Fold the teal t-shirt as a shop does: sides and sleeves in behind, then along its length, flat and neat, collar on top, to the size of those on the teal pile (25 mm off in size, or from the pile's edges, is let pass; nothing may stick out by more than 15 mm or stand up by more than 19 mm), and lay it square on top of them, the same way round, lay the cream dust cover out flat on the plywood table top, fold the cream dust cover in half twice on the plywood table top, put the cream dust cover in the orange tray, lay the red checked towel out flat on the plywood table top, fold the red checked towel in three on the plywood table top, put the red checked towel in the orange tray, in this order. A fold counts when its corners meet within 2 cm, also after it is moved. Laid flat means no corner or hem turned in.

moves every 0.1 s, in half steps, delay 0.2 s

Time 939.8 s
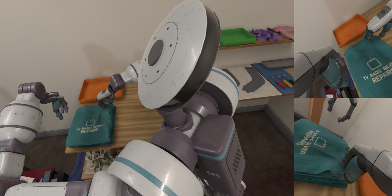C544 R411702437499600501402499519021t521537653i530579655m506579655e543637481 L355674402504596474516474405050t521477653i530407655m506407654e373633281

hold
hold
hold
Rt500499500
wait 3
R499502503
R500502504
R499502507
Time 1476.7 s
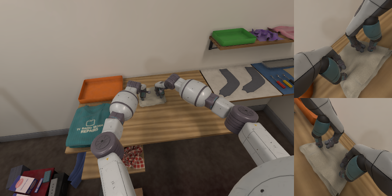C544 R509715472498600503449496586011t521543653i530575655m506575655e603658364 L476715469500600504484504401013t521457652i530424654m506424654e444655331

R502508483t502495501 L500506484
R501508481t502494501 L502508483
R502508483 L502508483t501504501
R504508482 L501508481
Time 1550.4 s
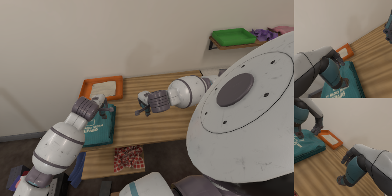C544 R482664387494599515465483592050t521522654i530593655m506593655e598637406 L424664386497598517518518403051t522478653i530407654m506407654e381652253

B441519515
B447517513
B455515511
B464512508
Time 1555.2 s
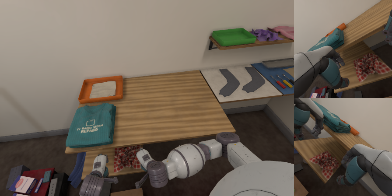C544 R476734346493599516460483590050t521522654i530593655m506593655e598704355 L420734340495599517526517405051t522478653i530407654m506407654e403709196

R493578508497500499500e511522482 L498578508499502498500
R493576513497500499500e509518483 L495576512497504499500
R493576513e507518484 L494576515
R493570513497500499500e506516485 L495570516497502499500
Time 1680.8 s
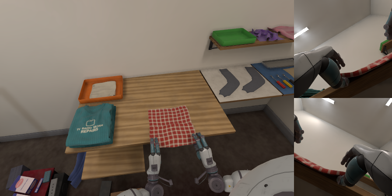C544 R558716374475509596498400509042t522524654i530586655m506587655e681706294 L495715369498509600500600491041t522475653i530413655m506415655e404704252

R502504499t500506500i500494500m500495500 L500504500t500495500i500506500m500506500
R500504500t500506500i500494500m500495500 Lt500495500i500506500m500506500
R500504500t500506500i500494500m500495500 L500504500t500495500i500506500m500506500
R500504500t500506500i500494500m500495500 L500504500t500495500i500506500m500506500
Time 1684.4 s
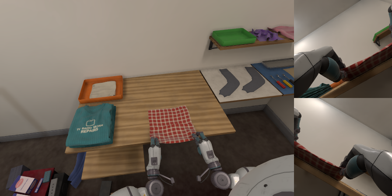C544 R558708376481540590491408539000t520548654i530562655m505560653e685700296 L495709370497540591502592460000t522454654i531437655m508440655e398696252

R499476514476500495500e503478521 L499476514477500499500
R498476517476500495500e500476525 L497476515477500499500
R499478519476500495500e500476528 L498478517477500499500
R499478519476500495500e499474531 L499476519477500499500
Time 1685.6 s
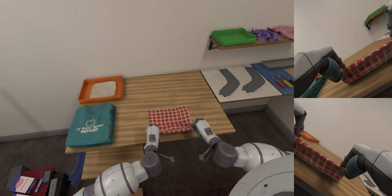C544 R557698386487579560483439577000t520549654i530563655m505560653e684685314 L494698381498579561503561421000t522454654i531437655m508440655e395681270

R499488526476500495500 L499488526474500499500
R500488528476500495500 L497488527475500500500
R500488528476500495500 L498486529477500499500
R498490529476500495500 L498488529477500499500
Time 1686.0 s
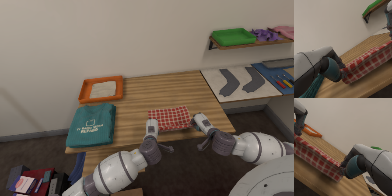C544 R557696391490588546481453586000t520549654i530563655m505560653e681680321 L494696385498589546504546412000t522454654i531437655m508440655e396676278

R498488529476500495500 L496488530477500499500e510472542
R497490531476500495500 L496490530477500499500
R498490533478500494500 L497490531477500499500
R498490533478500494500 L496492534475500500500
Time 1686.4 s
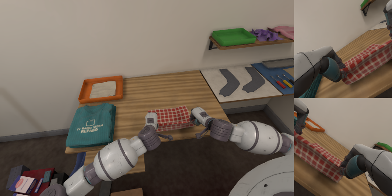C544 R556694396493595531480469593000t520549654i530563655m505560653e677676327 L494694390499595531504531405000t522454654i531438655m508440655e398671286

R499492535476502495500e475474533 L495492535475500500500
R497494536476500495500 L496494534477500499500
R499496535476500495500 L496494534477500499500
R498498533476500495500 L496498534477500499500
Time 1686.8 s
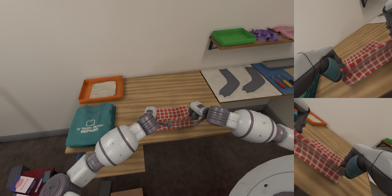C544 R556693402497599515479485597000t520549653i530563655m505561653e671672334 L493693397499599515504515401000t522454654i531438655m508440655e402667295

R499498535476502495500 L496496534477500499500
R499500535478500494500 L496500534477500499500
R497502536478500494500 L496500534477500499500
R498504538476500495500 L496504534477500499500
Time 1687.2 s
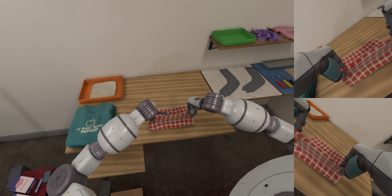C544 R555693408500600498478502598000t520550653i530563655m505561653e665669340 L493693403500600498504498400000t522454654i531438655m508440655e408665304

R499506539476500495500 L496506534477500499500e530484541
R498510538478500494500 L496510537477500499500e531484540
R499514539478502494500 L494512538477500499500
R497514540478502494500 L496514537477500499500
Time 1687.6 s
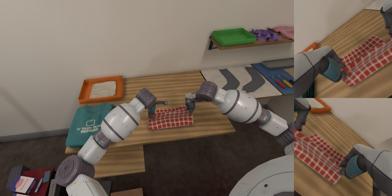C544 R555694414504598481478519596000t520550653i530564655m505561654e657667346 L492694409501598481504480402000t522454654i531438655m508440655e414662312

R498518542478500494500 L496518537478500501500
R498518542478500494500 L494520538478500501500
R498522542478500494500 L494522538478500501500
R498522542478500494500e448482527 L494524538478500501500
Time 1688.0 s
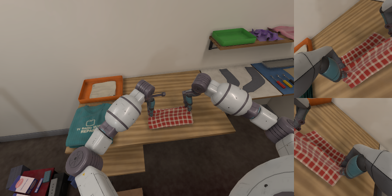C544 R554697422507594466479535591000t520550653i530564655m505561654e647665351 L492697415502593464503464407000t522454654i531438655m508440655e423660320

R501522538480500493500 L495522535479500500500
R501520534483500494500 L497518531484500500500
R500516525488500495500 L495516524487500501500
R501512518492500498500 L495512516491500500500
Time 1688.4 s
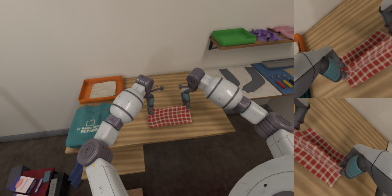C544 R553700429511587452481549585000t520550653i530564655m505561654e636662356 L491701422503587451503451413000t522454654i531438655m508440655e433659328

R503508510
L497502502
hold
hold
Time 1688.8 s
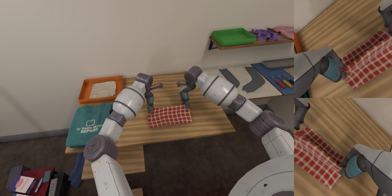C544 R553702431511585448481553583000t520550653i530564655m505561654e633662357 L491702424503585447503447415000t522454654i531438655m508440655e437658330

hold
R504504503 L497504502
R503506505501502497500 L497506504
R504508507 L497508504
R502510508 L497508506499498503500
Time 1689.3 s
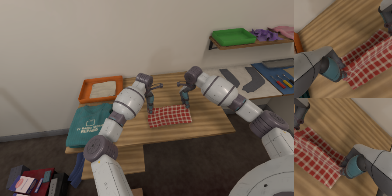C544 R553702431511585449481553583000t520550653i530564655m505561654e632662357 L491702424503585447503447415000t522454654i531438655m508440655e437658331

R503512510 L496510509
R504512511 L497512511
R505512513 L499512510
R502512512 L498512508
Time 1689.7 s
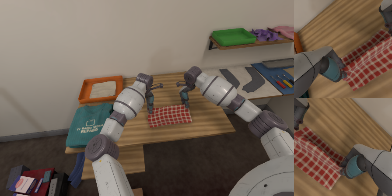C544 R553703433511585448482553583000t520550653i530564655m505561654e631662358 L491704426503584447504446416000t522454654i531438655m508440655e439658332

R502514512502502499500 L496512509
R504514511 L497512511
R504514511 L497512511501498502500
R504512511 L499512510
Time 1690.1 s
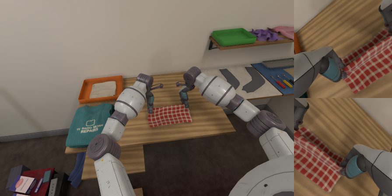C544 R553706435511585448483553583000t520550653i530564655m505561654e629662358 L491706427503584446504446416000t522454654i531438655m508440655e440659332

R502512512499502498500 L499512510
R502512512 L497510511
R501512511 L496510509
R503510510 L498510508
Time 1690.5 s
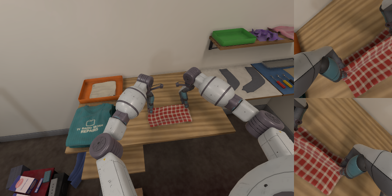C544 R553708437511585448483553583000t520550653i530564655m505561654e627662358 L491708430503584446505446416000t522454654i531438655m508440655e443659333

R504508507 L498508505
R504506507 L497506504
Le495494498
L497502502503500501500
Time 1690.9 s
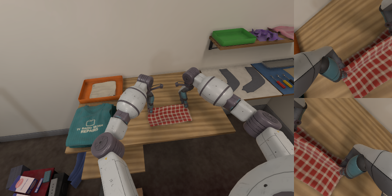C544 R553709439511585448484553583000t520550653i530564655m505561654e626662359 L491709431503584446505446416000t522454654i531438655m508440655e444659334

hold
L497502499501500502500
hold
hold
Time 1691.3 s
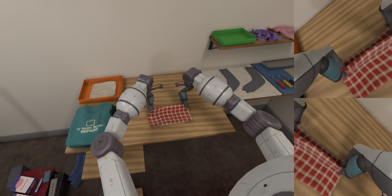C544 R553710439511585448484553583000t520550653i530564655m505561654e626663359 L491710431503585447505447415000t522454654i531438655m508440655e443659334

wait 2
R504502503 L498500501
R505502504502500499500
R503502505 L497502504
R503502505 L498502505
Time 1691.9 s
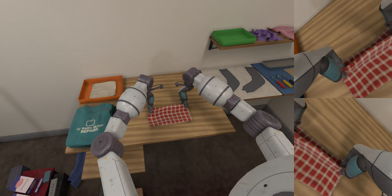C544 R553710439511585448484553583000t520550653i530564655m505561654e626663359 L491710431503585447505447415000t522454654i531438655m508440655e443658334

R504502507 L498502505
R504502507 L500502504
R503502505
R502500503 L499502503
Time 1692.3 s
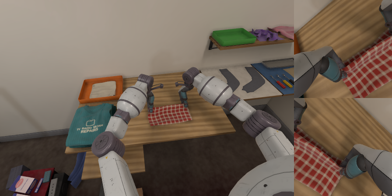C544 R553710440511585448484553583000t520550653i530564655m505561654e625662359 L491710432503585447505447415000t522454654i531438655m508440655e444658335

R502500503
hold
hold
hold
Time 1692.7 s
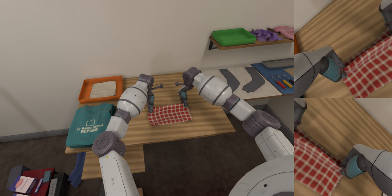C544 R553710441511585448484553583000t520550653i530564655m505561654e625662359 L492710433503585447505447415000t522454654i531438655m508440655e445658335

hold
Rt506534484i498475488m502492495 Lt504465484i497523489m499509494
Rt503514493i499496498m501504499 Lt501483493i499504498m499496498
Rt502491499i499512499m501515500 Lt500505498i499486499m498485500
Rt501482500i500518499m501515500 Lt499514500i499480500m499479501
Rt501479501i500519499m500520501 Lt500518501i499480499m499480501
Rt500487501i500512500m500511501 Lt499512501i499488500m500489500
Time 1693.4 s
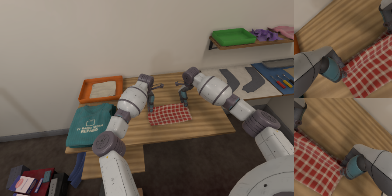C544 R553710441511585448484553583001t521548652i530570655m506570653e625662359 L492710433502585447505447415002t522453652i530431654m506431654e445658335

Rt500496500i500503500 Lt500504500i500497500m500497500
Rt500501500
Rm500499500 Lt500499500
Li500501500
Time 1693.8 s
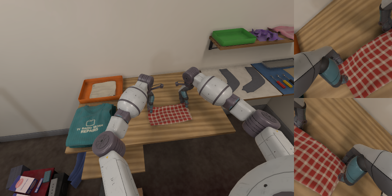C544 R553710441511585448484553583030t521533653i530584654m506583654e625662359 L491710433502585447505447415031t521468653i530416655m506416655e445658335

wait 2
L498500501
R499500503 L499500503
hold
R498500505 L500500504
hold
